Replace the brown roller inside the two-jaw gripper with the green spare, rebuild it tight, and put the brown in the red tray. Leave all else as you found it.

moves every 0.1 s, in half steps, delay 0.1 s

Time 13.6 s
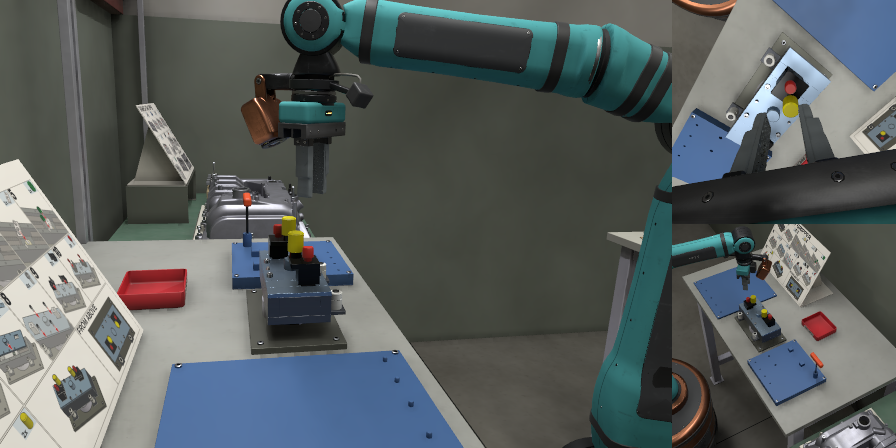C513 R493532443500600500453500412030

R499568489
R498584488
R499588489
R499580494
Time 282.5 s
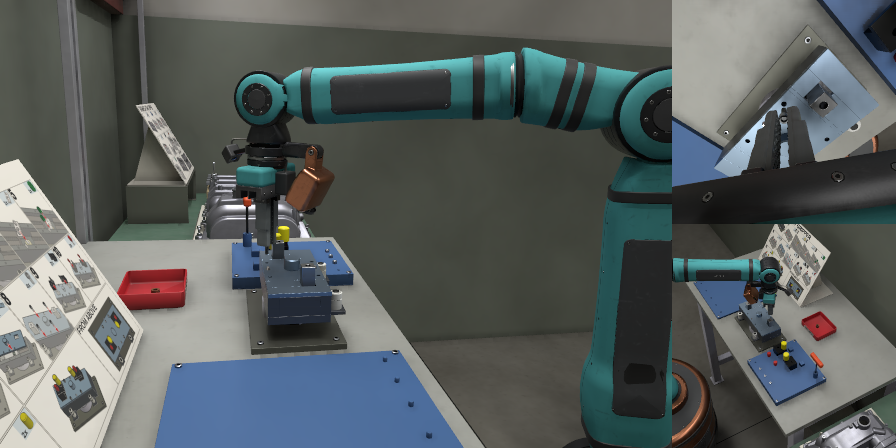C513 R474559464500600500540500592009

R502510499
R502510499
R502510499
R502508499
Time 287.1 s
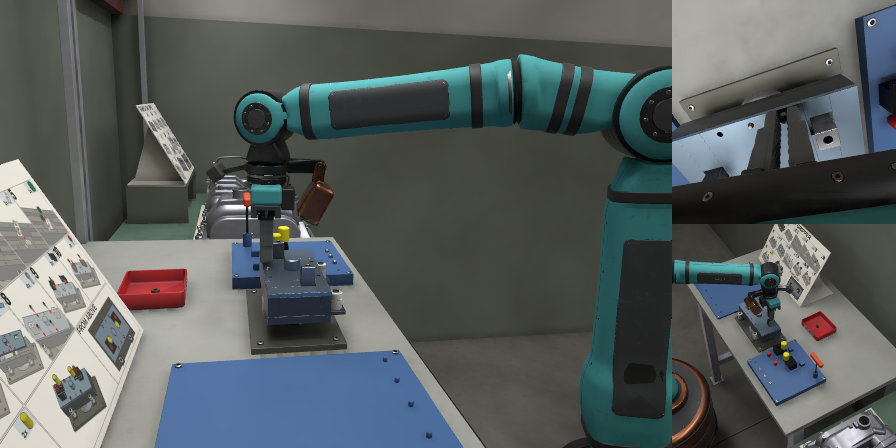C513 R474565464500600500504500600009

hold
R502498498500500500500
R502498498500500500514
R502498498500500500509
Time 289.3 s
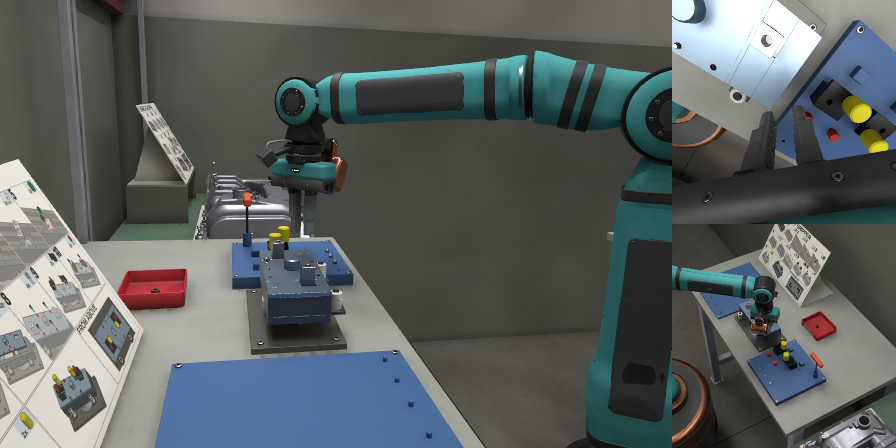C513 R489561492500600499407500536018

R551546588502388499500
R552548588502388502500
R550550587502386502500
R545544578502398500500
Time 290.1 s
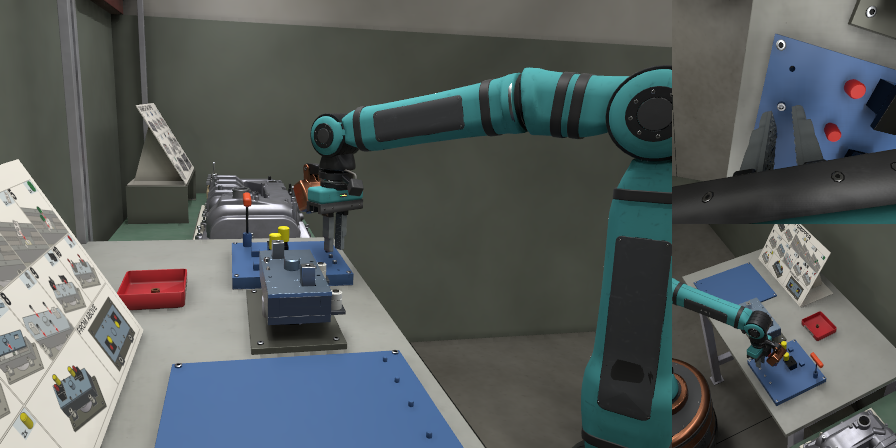C513 R502574516500600500425500434018

hold
hold
R501514499
R500530497
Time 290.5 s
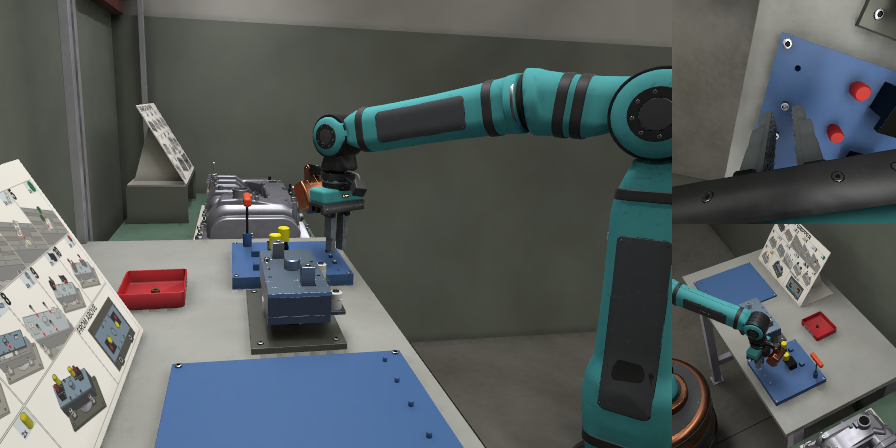C513 R502576516500600500426500433018

R500538497
R501532499
R501518499
hold
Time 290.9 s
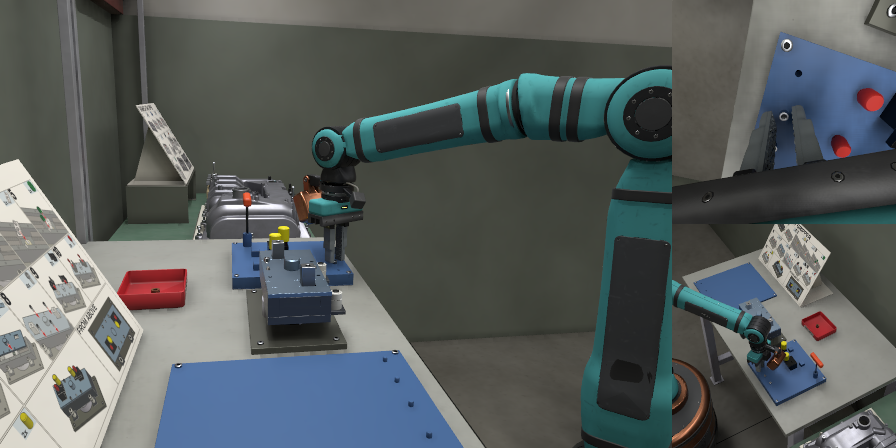C513 R502581516500600500425500433018

hold
R503498497500500500482
hold
hold
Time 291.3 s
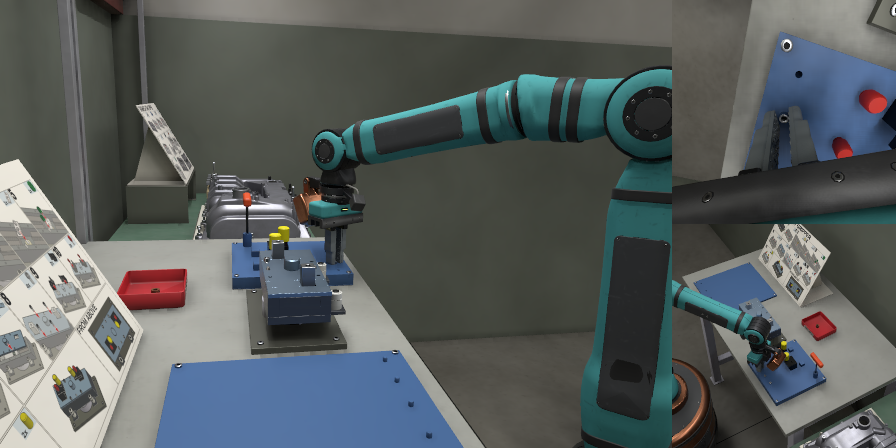C513 R502581516500600500425500433008

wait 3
R501478499
R501460496500496500500
R501448484500478500500
R500450467500452500500
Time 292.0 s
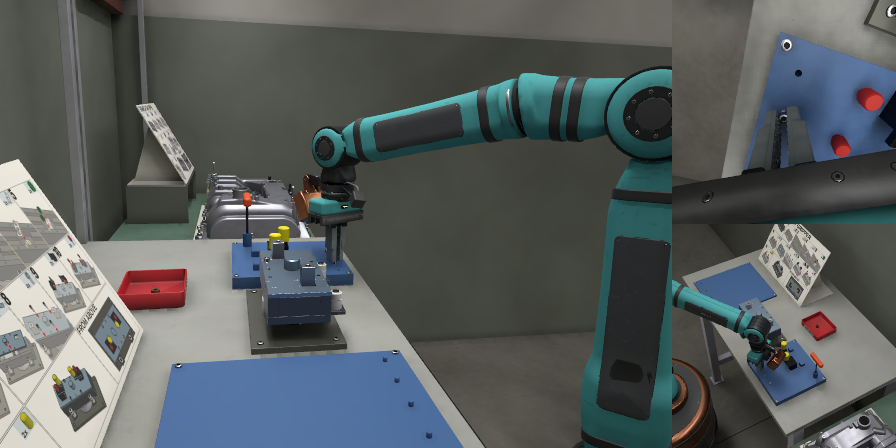C513 R502576516500600500428500431008

R498456445500416500500
R495462427500388500500
R492468416500372500500
R494472414500366500500
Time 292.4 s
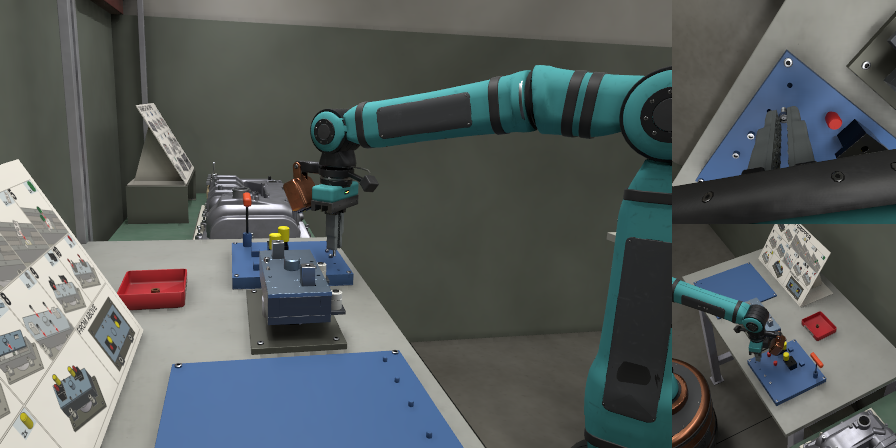C513 R501570505500600501480501402008

R493472414498366500500
R494474414498366500500
R494474413498366500500
R493476412498364499500
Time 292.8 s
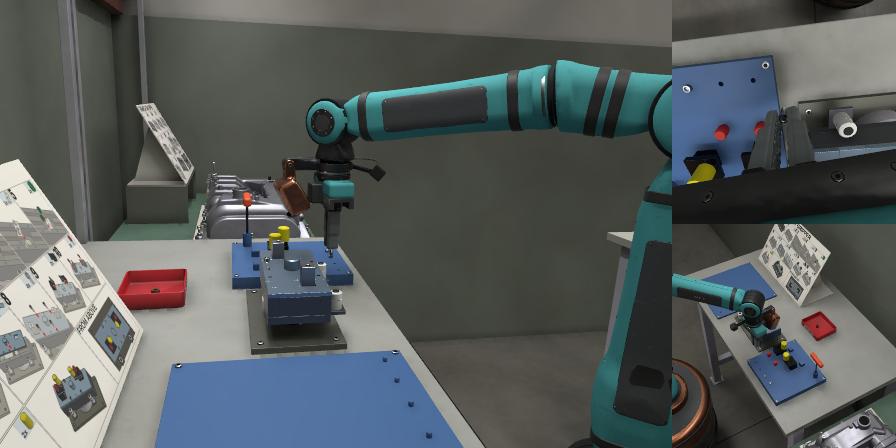C513 R500566492500600501550501413008

R494474412498364499500
R494474413499366499500
R494474413499366498500
R492476414498366501500
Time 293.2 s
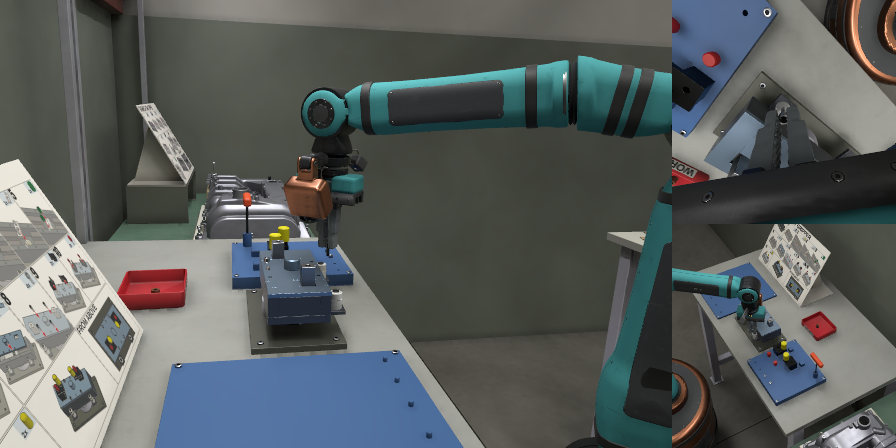C513 R498561476500600501598500478008

R492476414498364500500
R494476415498366500500
R493478414500368500500
R495482419500374500500
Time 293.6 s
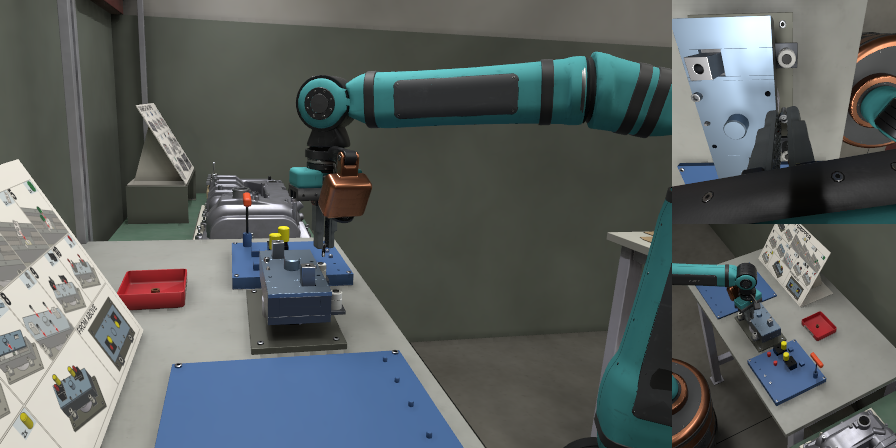C513 R497557461500600500582500557008

R495494435498398499500
R498504456499428498500
R499508478499462498500
hold
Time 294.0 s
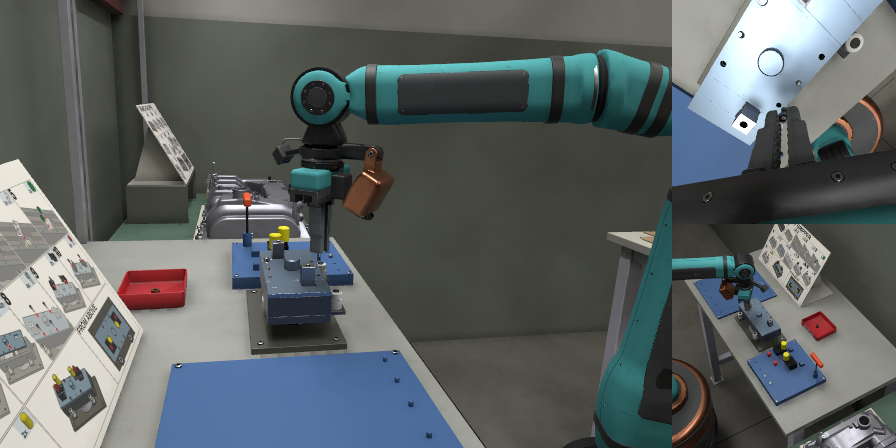C513 R496557451500600500536500593008

hold
R502498499
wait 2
R502502499
R502506499
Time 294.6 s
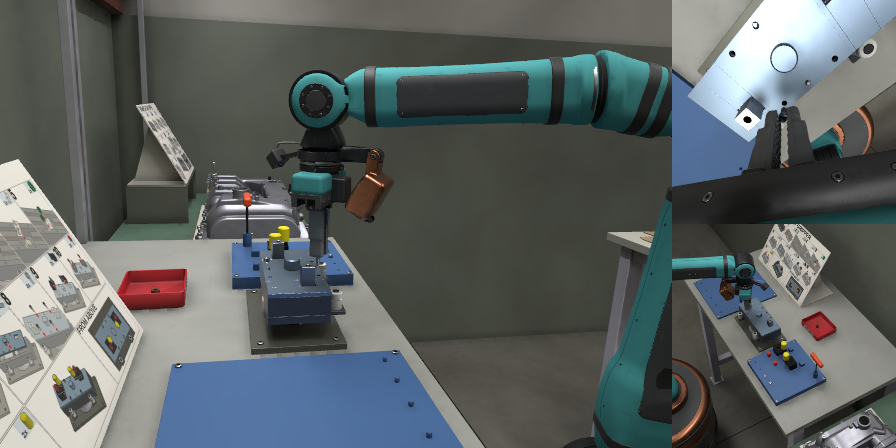C513 R496557450500600500533500594008

R502510499
R504510499
R504510499
R504510501
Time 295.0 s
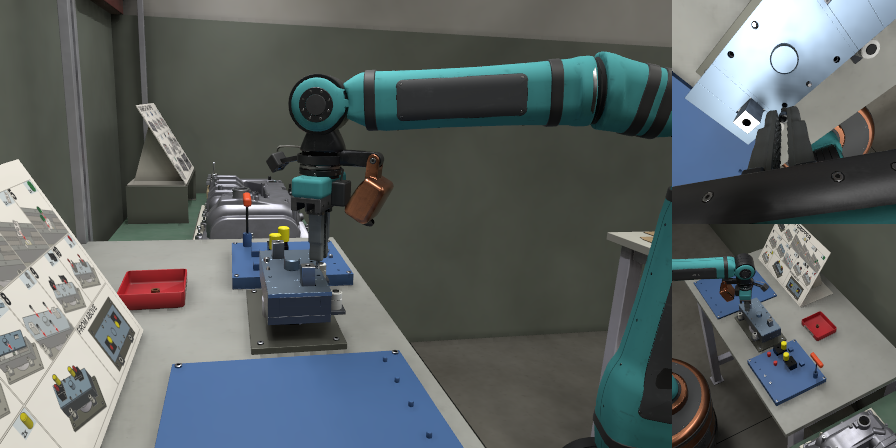C513 R496559450501600500533500594008

R503510501
R502510499
R502508499
R502508499
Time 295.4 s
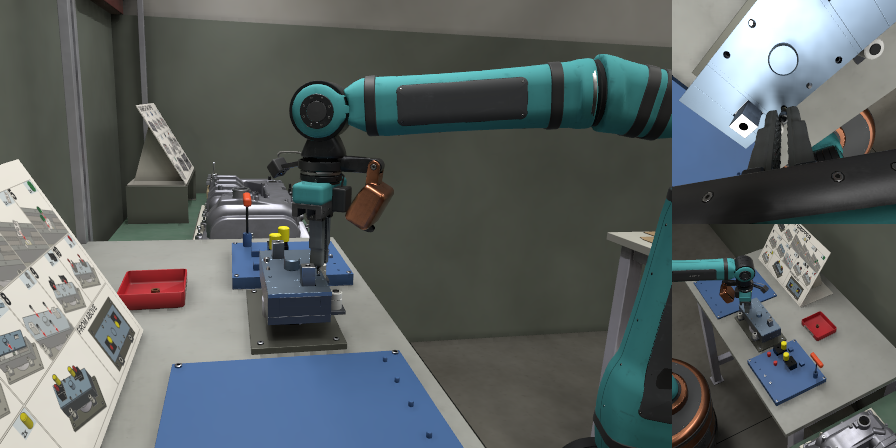C513 R496561450500600500533500594008

R502510499
R502510499
R502510499
R502510499
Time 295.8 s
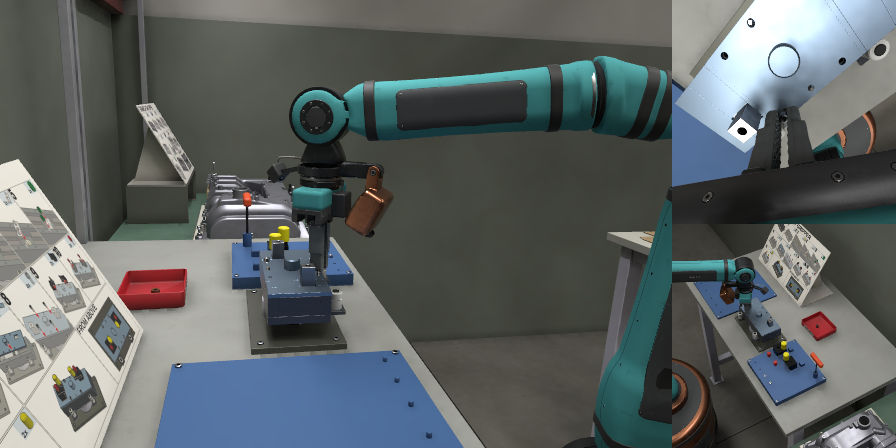C513 R496563450500600500533500594008

hold
hold
R502500499
hold
hold
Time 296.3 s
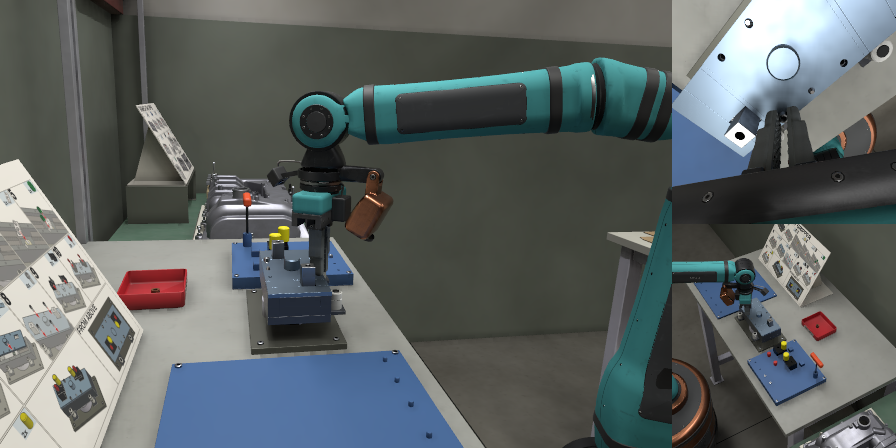C513 R496564450500600500533500594008

R502500499501544502500
R502500499501590502500
R502500499500624500500
R502500499498632501500
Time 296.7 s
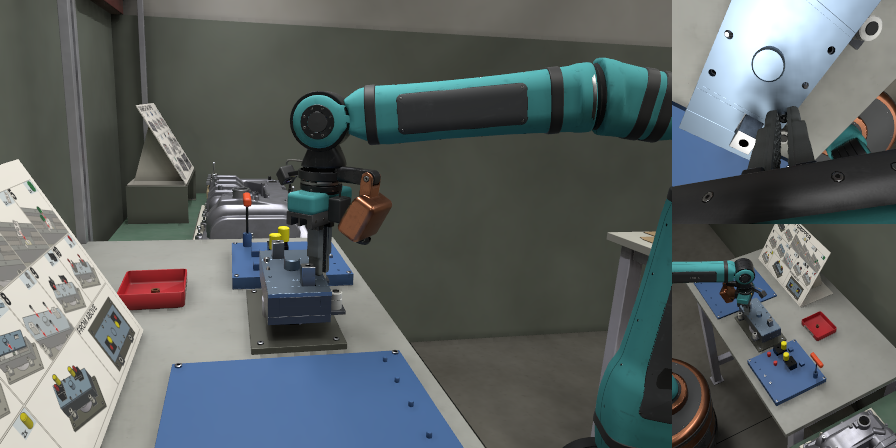C513 R496565450500600501569500573008

R501500499499632501500
R501500498499632502500
R503500499500632500500
R502500500500632500500
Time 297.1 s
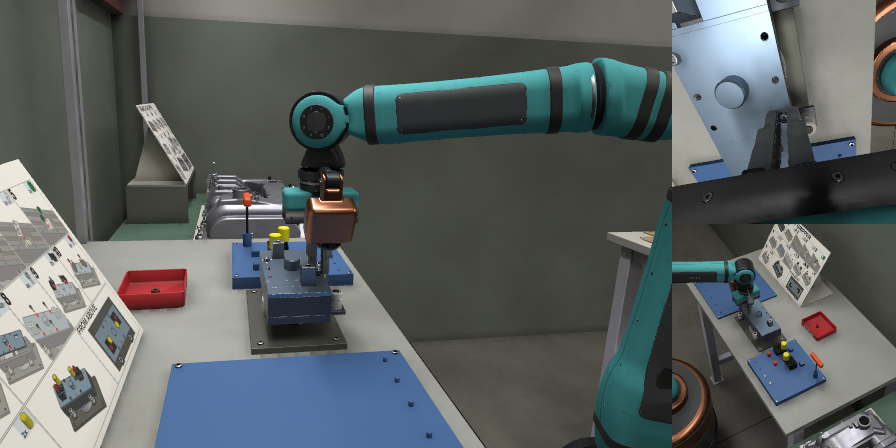C513 R496565450500600500600500501008

R502500500500632502500
R502500500500632502500
R502500499500632500500
R503500501500634500500
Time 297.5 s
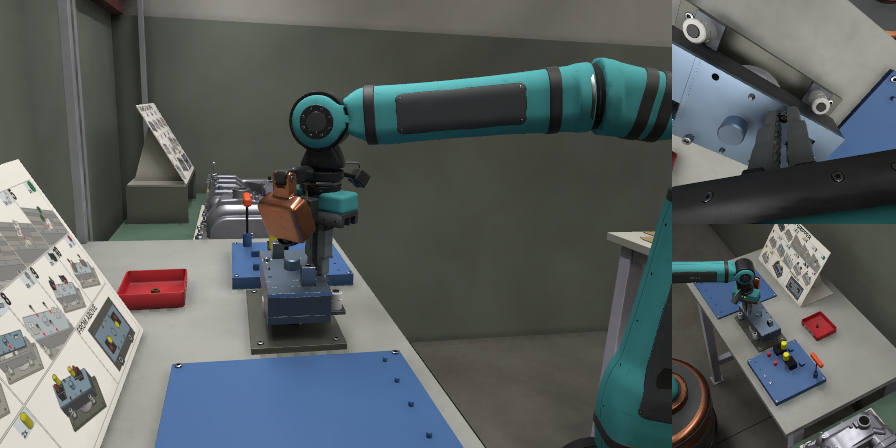C513 R496565450500600500563500422008

R503500500500634500500
R503500499500632500500
R503500499500632500500
R504500499500632500500
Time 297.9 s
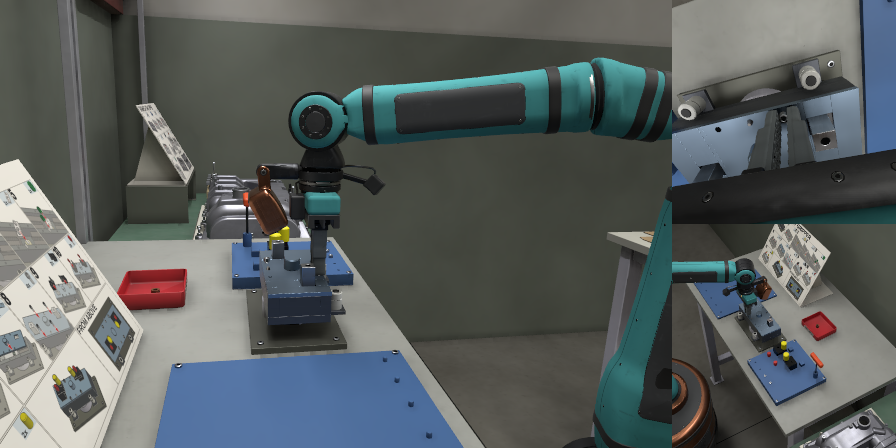C513 R496565450500600500497500400008

R504500500500632500500
R504500499500632500500
R504500498500632500500
R504500499500632500500
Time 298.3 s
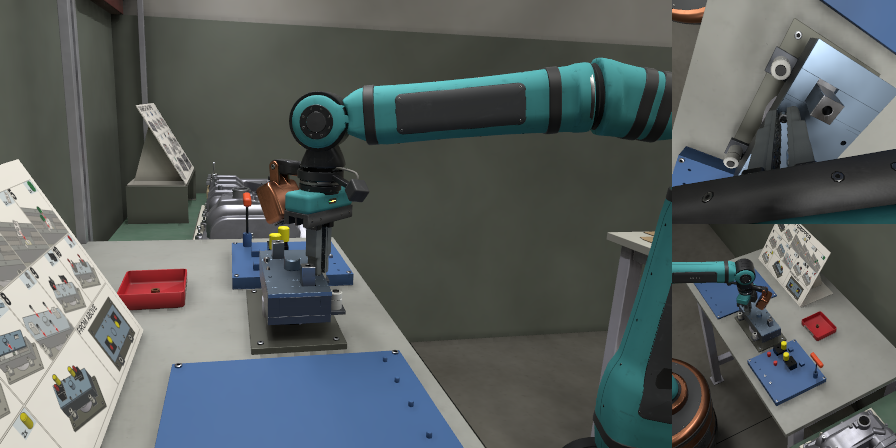C513 R496565450500600500426500433008

R504500498500632500500
R504500498500634500500
R503500497500634500500
R504500499498632500500
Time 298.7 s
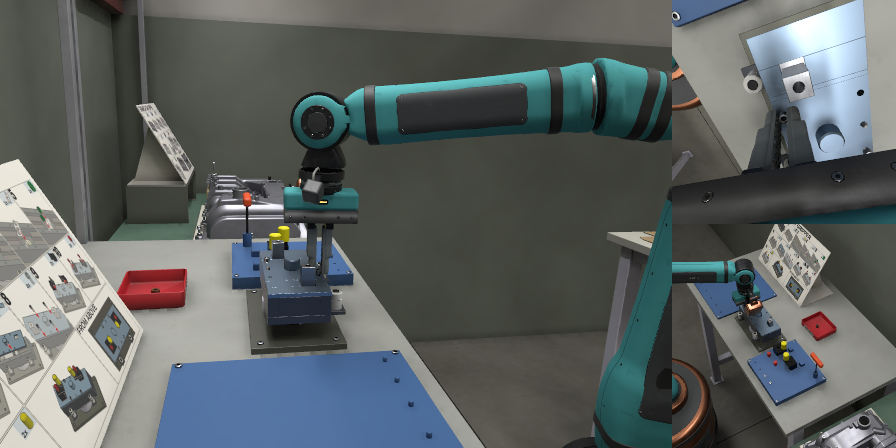C513 R496565450499600501402499518008

R504500498498632500500
R503500497498632499500
R504500498499632498500
R503500497499632498500
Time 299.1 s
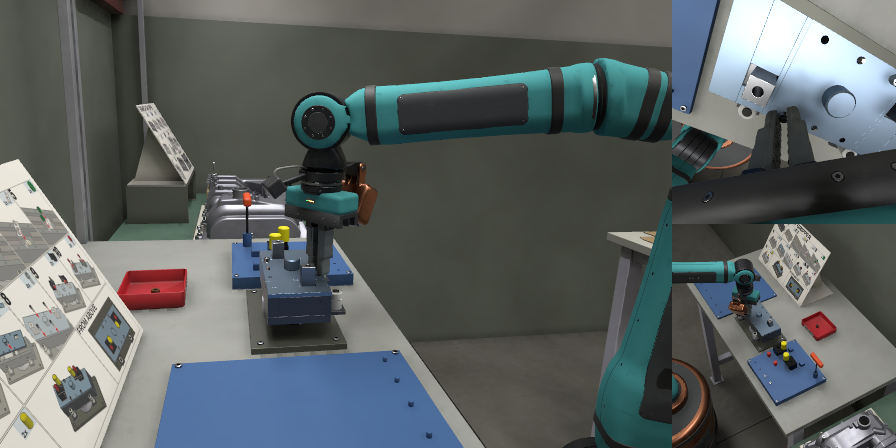C513 R496565450500600500445499583008

R503498497498632499500
R502498496498604499500
R502498499498562499500
R502498498
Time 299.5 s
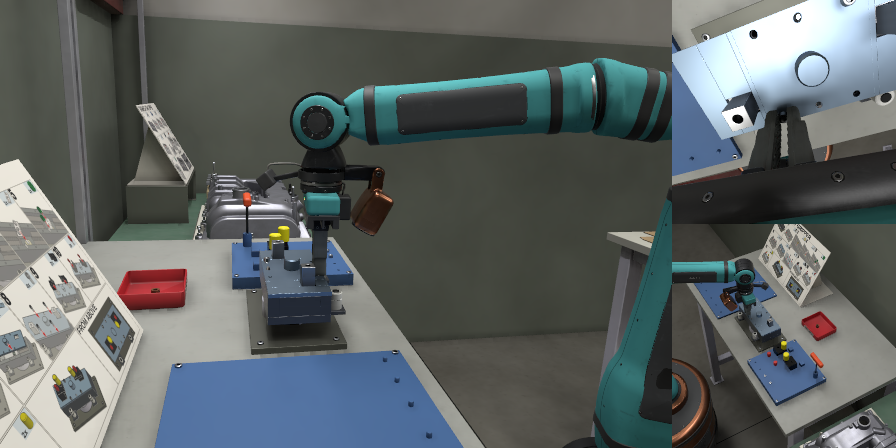C513 R496565450500600500496500600008

hold
R502498498500500500500
R502498498500500500514
R502498498500500500510
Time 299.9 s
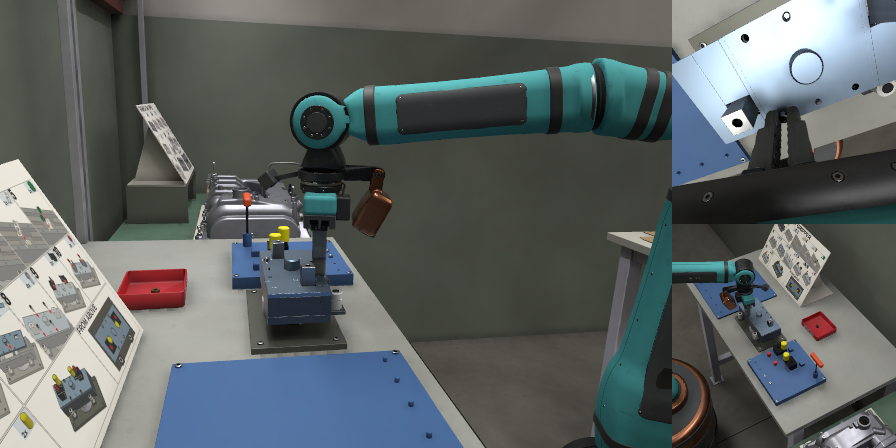C513 R496565450500600500499500600022

hold
hold
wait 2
R502478502500498500500
R502460506500494500500
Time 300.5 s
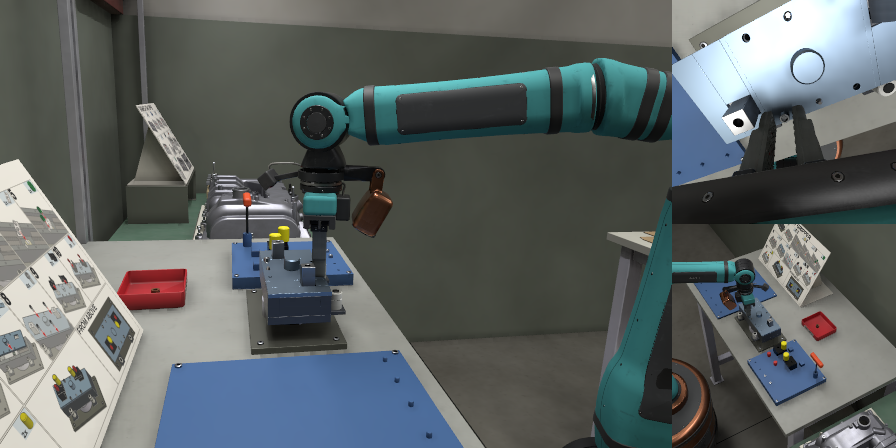C513 R496564450500600500498500600018

R504450522500478500500
R505458544500456500500
R506474572500428500500
R506492594500408500500
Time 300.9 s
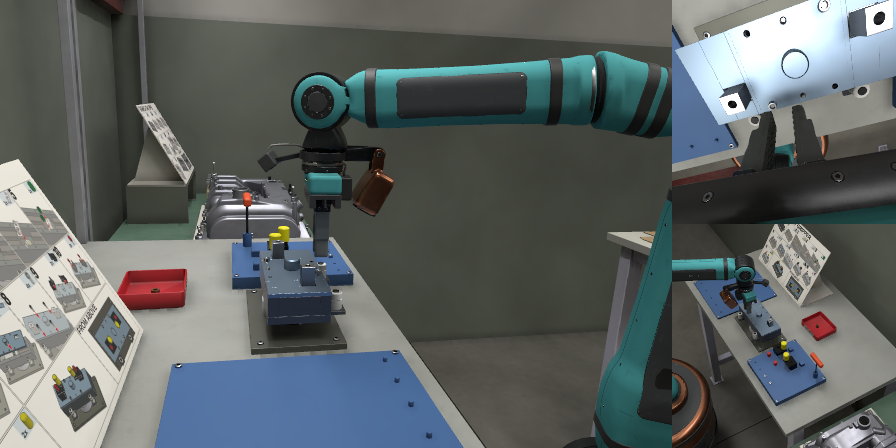C513 R496557457500600500476500597018

R506504607500396500500
R508512612502392501500
R508516611502392501500
R509520610501392501500
